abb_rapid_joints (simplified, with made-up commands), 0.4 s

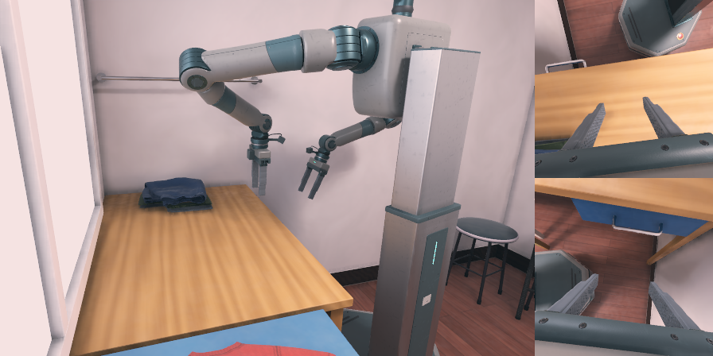R joints 49 30 -94 96 50 -49 -1, 501 -32 790, 10 37 -92, 97 -26 1, 103. L joints 77 60 -124 128 51 -60 -23, 384 318 902, 4 -2 -100, -97 26 -4, 77. Torso joints 897. Base. Camera -727 1044 1335, 79 -54 -28, -56 -83 3
T_ROB_R: MoveAbsJ [49.2,29.5,-94.1,96.0,50.3,-49.2,-0.7], v10, fine, tool0;
T_ROB_R: g_MoveTo 102.7;
T_ROB_L: MoveAbsJ [77.2,60.2,-124.1,128.5,50.7,-59.8,-23.5], v10, fine, tool0;
T_ROB_L: g_MoveTo 76.7;
Set_torso [896.7];
Set_base [0.0,0.0,0.0];

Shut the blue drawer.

T_ROB_R: MoveAbsJ [49.5,29.8,-94.1,96.5,50.8,-49.5,-0.8], v10, fine, tool0;
T_ROB_L: MoveAbsJ [77.2,60.2,-124.1,128.5,50.7,-59.8,-23.4], v10, fine, tool0;
Set_base [0.1,0.2,0.0];
